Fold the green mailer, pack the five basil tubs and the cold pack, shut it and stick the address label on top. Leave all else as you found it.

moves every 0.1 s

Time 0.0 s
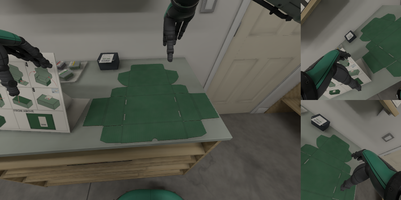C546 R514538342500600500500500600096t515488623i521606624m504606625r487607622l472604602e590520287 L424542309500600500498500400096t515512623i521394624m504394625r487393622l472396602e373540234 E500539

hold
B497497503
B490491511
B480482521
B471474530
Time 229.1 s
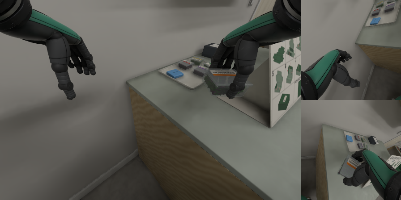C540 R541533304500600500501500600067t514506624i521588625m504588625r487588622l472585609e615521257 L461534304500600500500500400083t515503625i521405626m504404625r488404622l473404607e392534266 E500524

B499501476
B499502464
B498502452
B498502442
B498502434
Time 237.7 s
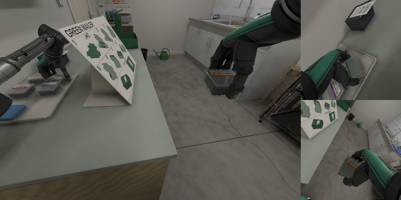C540 R541534304500600500501500600067t514506624i521588625m504588625r487588622l472585609e615521256 L387571377500600500595500468067t516495625i521412626m504413625r488415622l473414609e417533284 E500524

Li500506500m500504499r500502500l500501500
Lt499488500i500507500m500506500r500502500l500502500
Lm500505500
Ll500501500
hold
Rt500514499l500499501
L500498500
L500494500
L500488499
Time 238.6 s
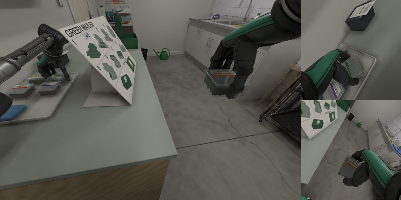C540 R541534304500600500501500600067t514506624i521588625m504588625r487588622l471585610e615521256 L387570377500600500595500468067t515495625i521412626m504413625r487414622l473416609e417533284 E500524

Rt501514500l501500500 L500478499
L501470498
L503465493
L505465485
L506470475501501500500e460497480
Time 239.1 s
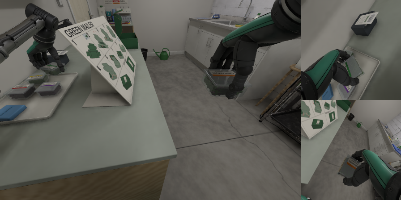C540 R541534304500600500501500600067t515506624i521588625m504588625r487588622l472585610e615521256 L388555374500600500595500468067t515495625i521412626m504413625r487414622l473416609e414527282 E500524

L509477466
L512481456499504499500
L516479450499508499500
L519478447499512499500
L521477447499515499500e468500465
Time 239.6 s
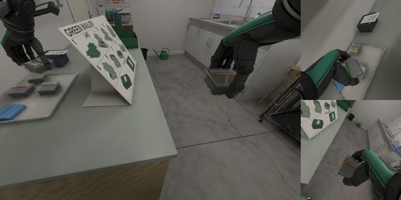C540 R541533304500600500501500600067t515506624i521588625m504588625r487588622l472585610e615521256 L395543351499600501591501458067t515495625i521412626m504413625r487414622l473416609e392529266 E500524

L521475447499517499500e473497466
L521474447499518499500e477495467
L524477449498519499500
L527479453498519499500
L534484460499520499500e491495482
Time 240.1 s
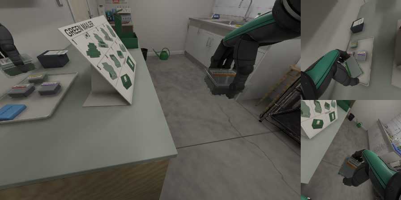C540 R541533304500600500501500600067t515506624i521588625m504588625r487588622l472585610e615521257 L407532324499600501573501431067t515495625i521412626m504413625r487414622l473416609e381528250 E500524

L542491468499522499500e495495489
L550497475499524499500e500495498
L556502481499525500500
L560505484499525500500
L561506485499525499500
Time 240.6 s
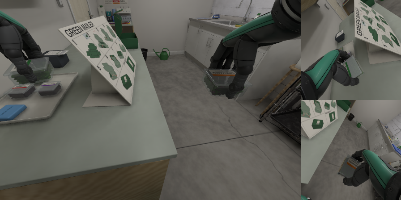C540 R541533304500600500501500600067t515506624i521588625m504588625r487588622l472585610e615521257 L433531311499600501539501408067t515495625i521412626m504413625r487414622l473416609e381526250 E500524

L559505485499524499500
L556505485499523499500e513496520
L547504488499519499500
L534503491500514499500
L520502495500509499500
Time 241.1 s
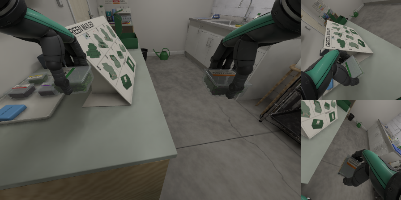C540 R541534304500600500501500600067t515506624i521588625m504588625r487588622l472585610e615521257 L458533305499600500504500400067t515495625i521412626m504413625r487414622l473416609e387525260 E500524

hold
L502500499
hold
Ll499500500
B500498501
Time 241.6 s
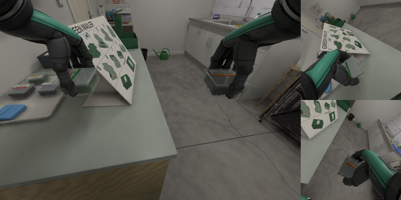C540 R541534304500600500501500600067t515506624i521588625m504588625r487588622l472585610e615521256 L461533304500600500500500400067t515495625i521412626m504413625r487414622l472415609e388525260 E500524

Rr499498500l501501500 B499492506
B497484513
L502499499500500500500 B496476519
B495469524
B494462530
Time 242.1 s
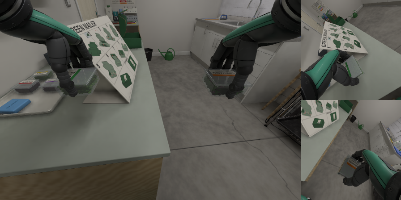C540 R541533304500600500501500600066t515506624i521588625m504588625r487588622l472586610e614521256 L461534304500600500500500400067t515495625i521412626m504413625r487414622l472415609e386525262 E500524

B494455535
B494450540
B493445543
B492442545
L501499500 B492439547
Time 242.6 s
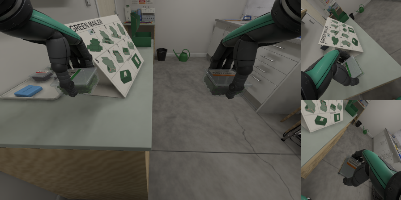C540 R541533304500600500501500600066t515506624i521588625m504588625r487588622l472586610e613521255 L461534304500600500500500400067t515495625i521412626m504413625r487414622l472415609e386525263 E500524

B492439548
Rt501514499l499501500 B492438549
B492440548
Rm501496500l501500500 B492442546
B493445543
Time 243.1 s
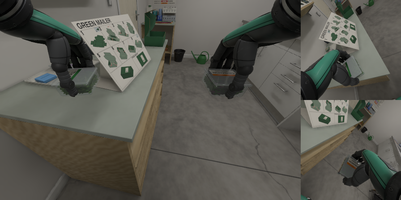C540 R541534304500600500501500600066t516507624i521588625m504588625r487588622l472587610e613521255 L461533304500600500500500400067t515495625i521412626m504413625r487414622l472415609e385525263 E500524

B493449539
B493455535
B494461530
B496468525
B497476519
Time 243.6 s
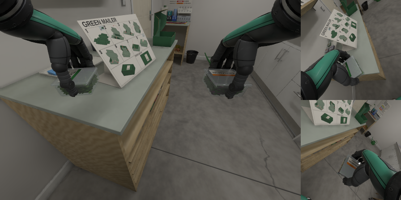C540 R541534304500600500501500600066t516507624i521588625m505588625r487588622l473587609e614521256 L461533304500600500500500400067t515495625i521412626m504413625r487414622l472415609e386525262 E500524

B497484513
B498492507
B500495505
Rt499514499m500496500r501498500 B501493510
B502486519
